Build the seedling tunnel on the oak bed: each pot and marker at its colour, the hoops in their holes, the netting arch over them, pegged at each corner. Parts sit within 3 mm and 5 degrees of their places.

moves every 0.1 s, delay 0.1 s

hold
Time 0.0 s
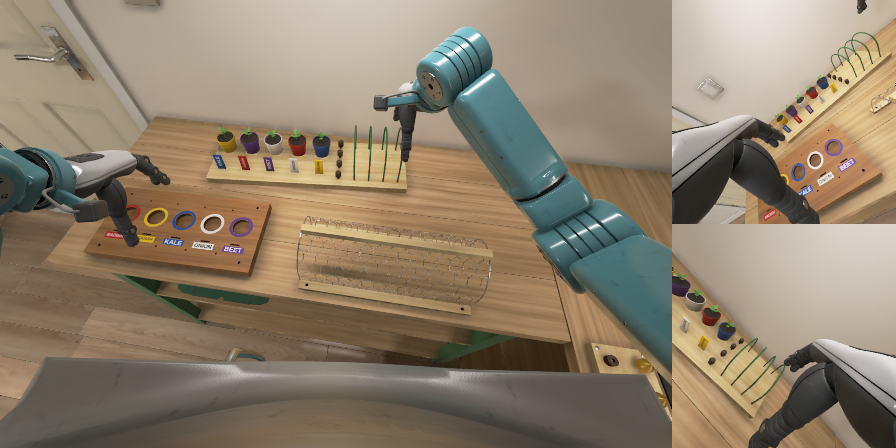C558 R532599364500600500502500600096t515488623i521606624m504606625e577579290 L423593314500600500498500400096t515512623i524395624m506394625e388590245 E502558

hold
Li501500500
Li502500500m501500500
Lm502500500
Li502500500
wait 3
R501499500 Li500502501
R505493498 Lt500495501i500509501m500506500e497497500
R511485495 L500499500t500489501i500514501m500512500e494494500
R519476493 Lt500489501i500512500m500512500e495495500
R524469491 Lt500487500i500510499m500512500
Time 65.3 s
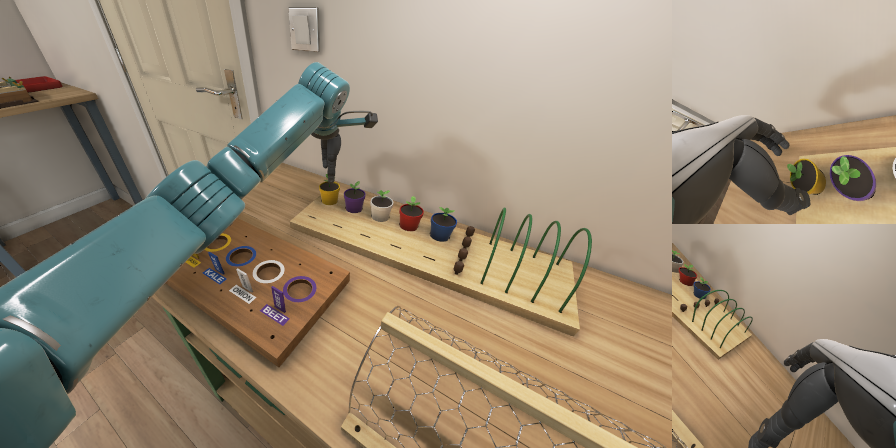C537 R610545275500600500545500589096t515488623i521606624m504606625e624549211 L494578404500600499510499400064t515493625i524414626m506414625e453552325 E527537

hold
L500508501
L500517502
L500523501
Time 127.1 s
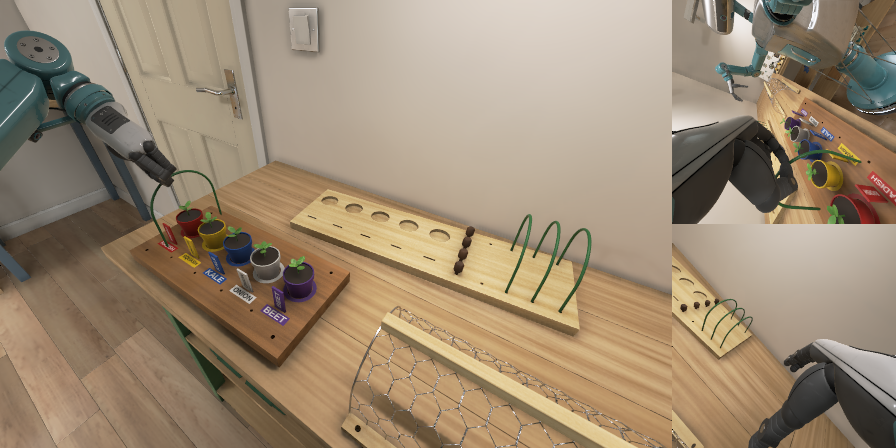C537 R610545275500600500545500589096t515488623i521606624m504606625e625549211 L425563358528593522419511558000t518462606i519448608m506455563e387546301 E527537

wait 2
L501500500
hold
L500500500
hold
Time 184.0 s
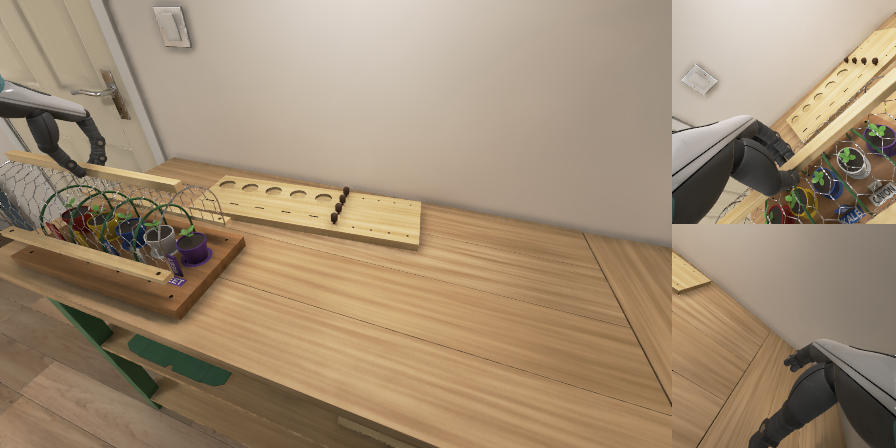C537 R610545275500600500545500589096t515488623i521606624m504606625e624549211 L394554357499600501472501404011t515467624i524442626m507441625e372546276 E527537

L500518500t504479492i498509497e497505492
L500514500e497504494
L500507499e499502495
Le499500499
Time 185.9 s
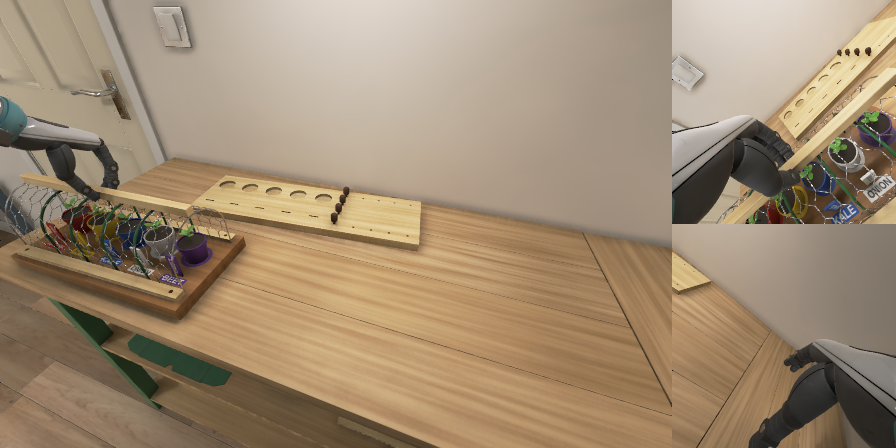C537 R610545275500600500545500589096t515488623i521606624m504606625e625549211 L394564357500600501469501405011t516467624i524441626m507442625e371548271 E527537

L500493499
L500492500
L500494501
L500497500
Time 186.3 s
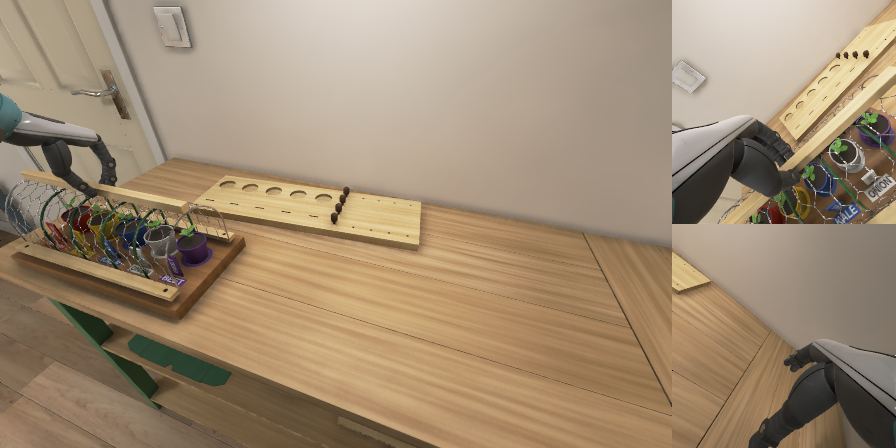C537 R610545275500600500545500589096t515488623i521606624m504606625e625549211 L394562357500600502468502405011t515467624i524441626m507442625e371548272 E527537

L501498500
hold
L500499500
hold
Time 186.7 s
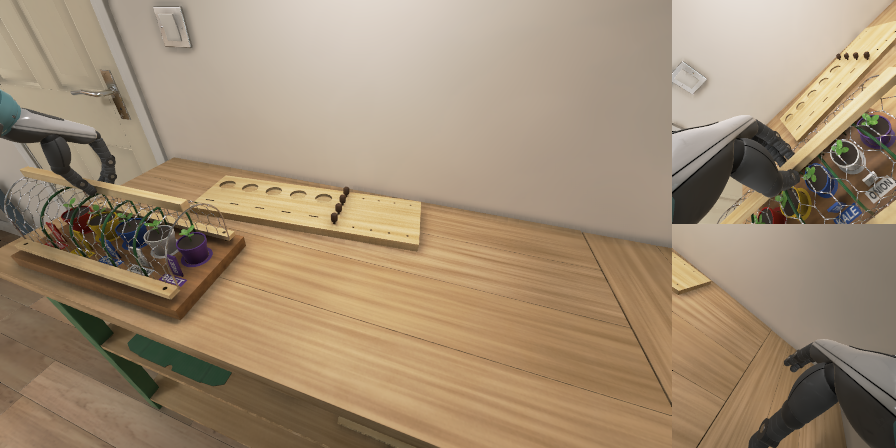C537 R610545275500600500545500589096t515488623i521606624m504606625e624549211 L394561357500600502468502405011t515467624i524441626m507441625e371548272 E527537

hold
hold
L500501499
L500504499501499500500
L500505499
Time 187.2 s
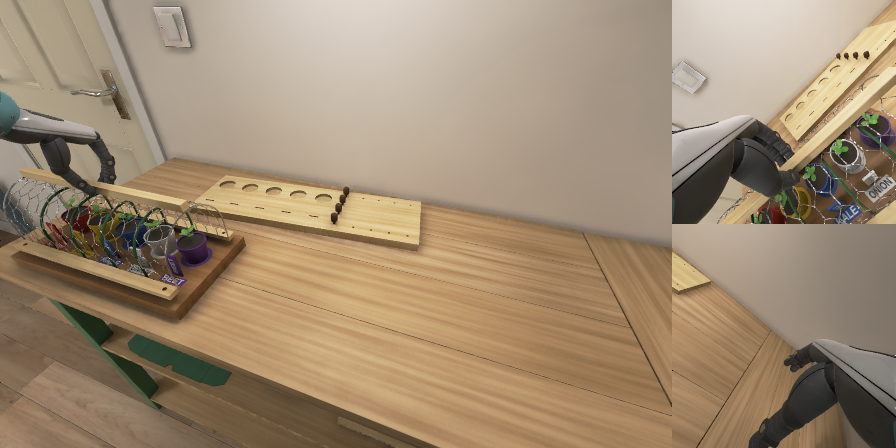C537 R610545275500600500545500589096t515488623i521606624m504606625e624549211 L394562356500600502468502405011t515467624i524441626m507441625e371548272 E527537

L500504500
L500503500
L500502500
L500502500i498509497m498511494
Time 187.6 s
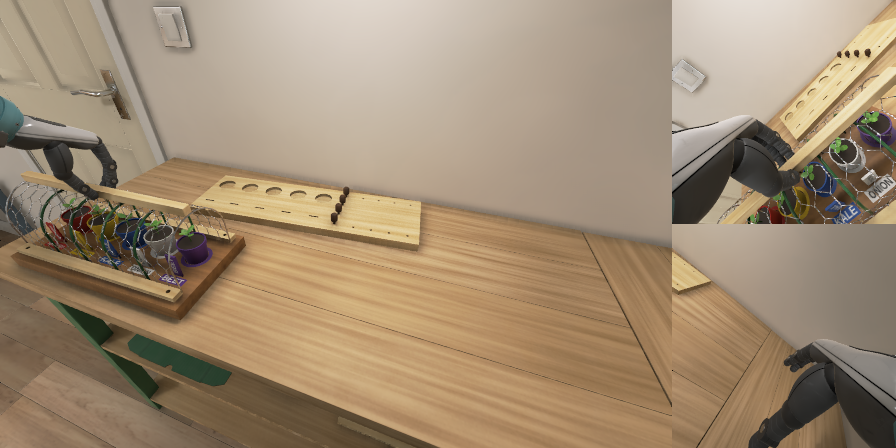C537 R610545275500600500545500589096t515488623i521606624m504606625e624549211 L394564357500600503468503405011t515467624i524441626m507441625e371548271 E527537

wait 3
L500500500t501489497i499505499m500506498
Lt501500500i501500500m501500500
Lt500501500i500499500m500499500
Lt500502500i500498500m500498500
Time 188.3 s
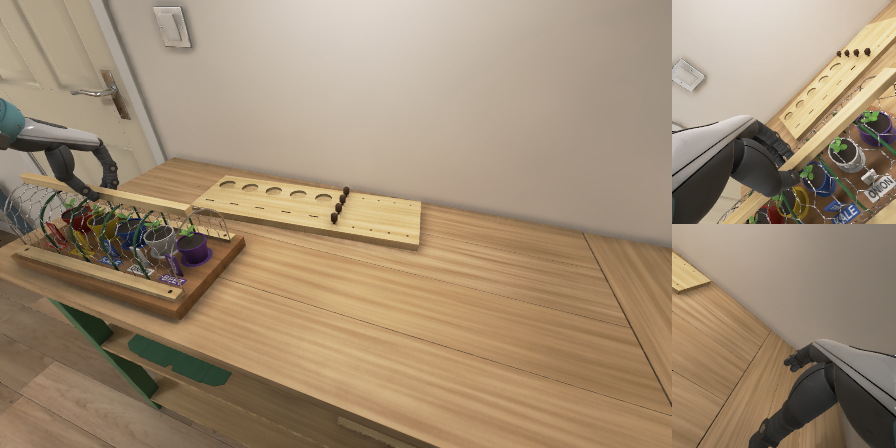C537 R610545275500600500545500589096t515488623i521606624m504606625e624549211 L394564357500600503468503405012t515468624i524441626m506441625e371548270 E527537

Lt500502500i499498500
Lt500502500i500497500m500498500
Lt500508500i500491500m500492500
Lt500506500i500492499m500492500
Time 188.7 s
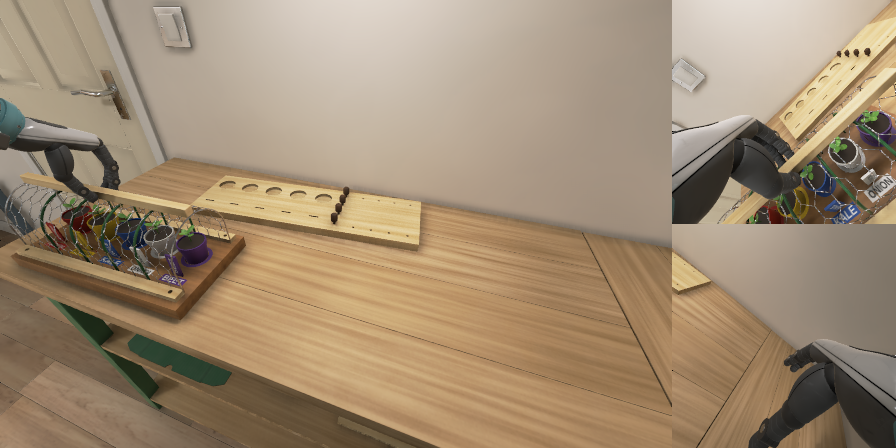C537 R610545275500600500545500589096t515488623i521606624m504606625e624549211 L394564357500600503468503405018t515470624i524437626m506438625e371548270 E527537

Lt500505500
Lm501497500
hold
hold
L500497500
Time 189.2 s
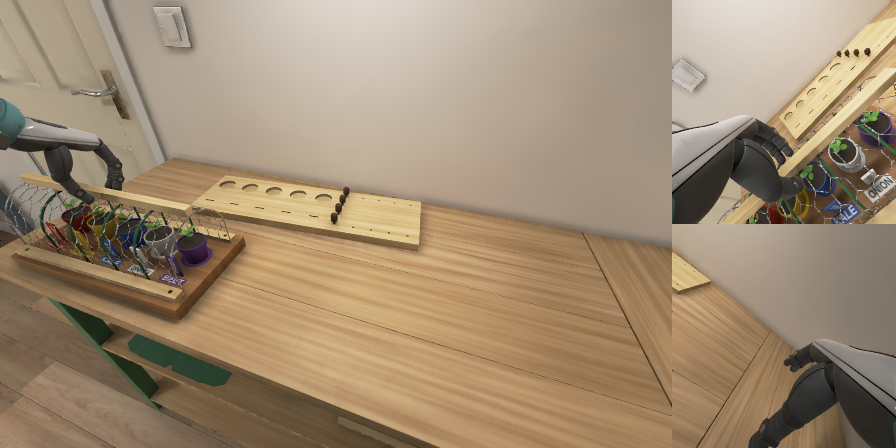C537 R610545275500600500545500589096t515488623i521606624m504606625e624549211 L394564357500600503468503405031t515476624i524430625m507431625e371548270 E527537

L500491500
L501483500
L500478499
L500478500
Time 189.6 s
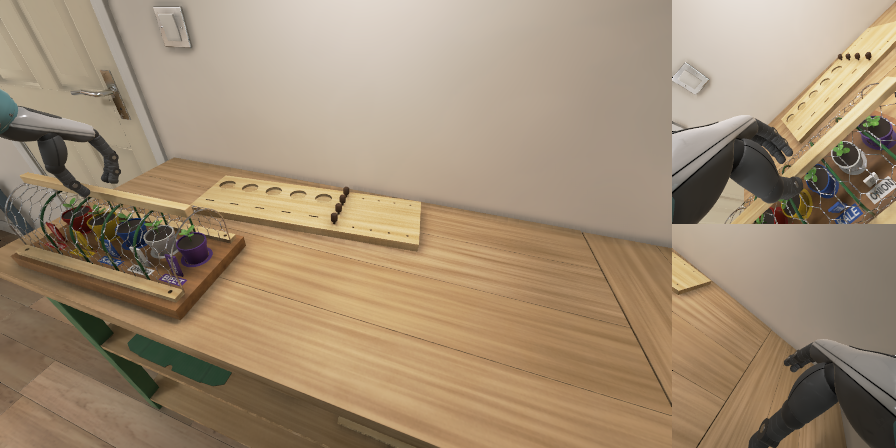C537 R610545275500600500545500589096t515488623i521606624m504606625e624549211 L394558356500600503468503405031t515476624i524430625m507430625e371547273 E527537

L500483500
L500490500
L500496500
hold
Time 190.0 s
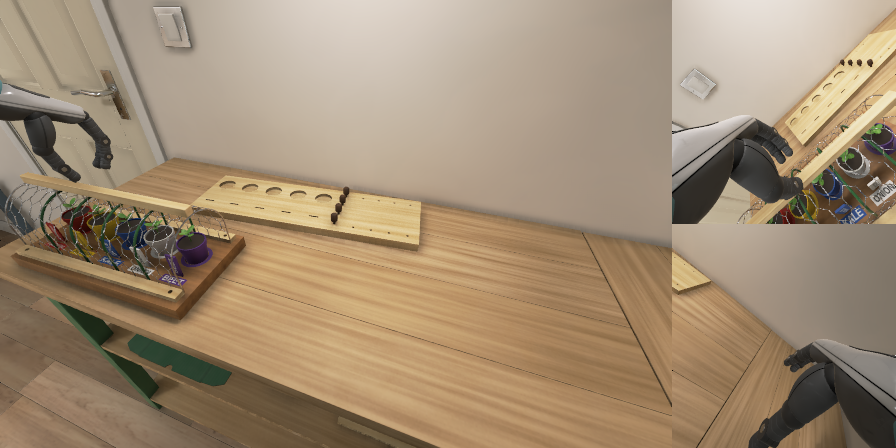C537 R610545275500600500545500589096t515488623i521606624m504606625e624549211 L394553356500600503468503405031t515476624i524430625m507430625e372545275 E527537

hold
L500500500
Lt500504501i500495502m499503498
Lt500515502i498483503m498517486
Lt500527501i495473501m499523470
Lt500531498i494472497m500520460
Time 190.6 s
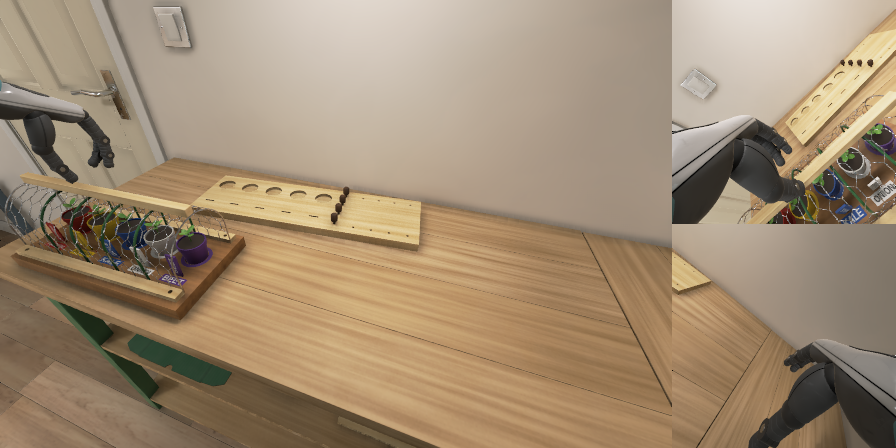C537 R610545275500600500545500589096t515488623i521606624m504606625e624549211 L394553356500600503468503405039t515484626i523419628m505441618e372545275 E527537

Lt500523497i494480496m501511466
Li495490497m501504481
hold
Lm500500495
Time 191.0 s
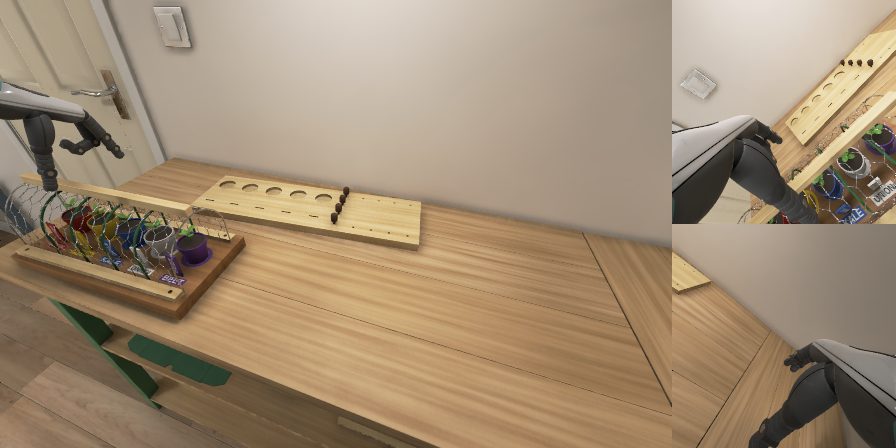C537 R610545275500600500545500589096t515488623i521606624m504606625e624549211 L394553356500600503468503405071t515511623i516395624m506457579e372545275 E527537

L501500500501500500500t500498501i500502501
L509501502501503501500t500492501i500507501
L520502504502507501500t500489501i500512501
L533503507503512502500t500487501i500512501
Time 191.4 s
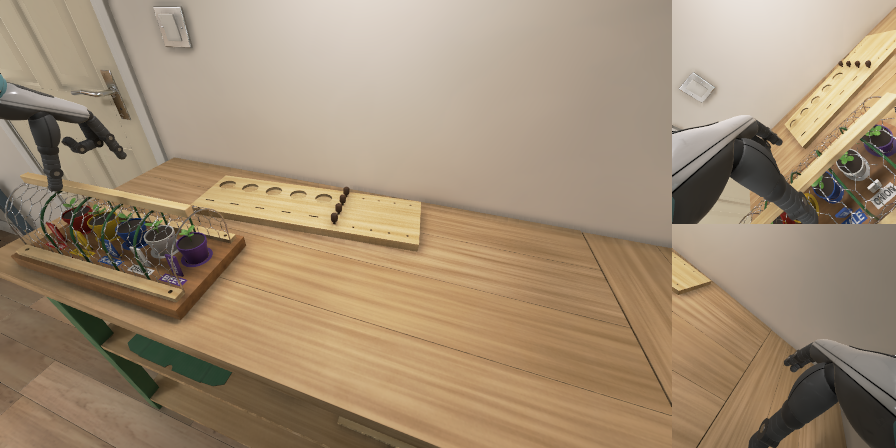C537 R610545275500600500545500589096t515488623i521606624m504606625e625549211 L397553357499600504465504406065t515508624i515400625m506456575e372545275 E527537

L543504508503516502500i500512500
L549504509503518502500i500512500
L551504509504518502500t500497498i500511500
L551505510504518502500t500493499i500512500
